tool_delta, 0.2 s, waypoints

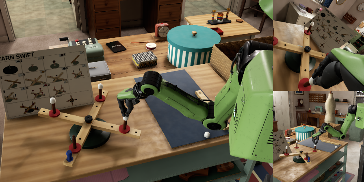R -38 784 888, -2 100 1, -77 -2 64, 0, tips 15 40 125, 24 49 125, 6 46 123, -10 41 60. Base. Camera 947, 0 60 80, 100 -1 0

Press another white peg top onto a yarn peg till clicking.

R496502517503499500500t501509497i499497499m500500501r500500500 B500500500
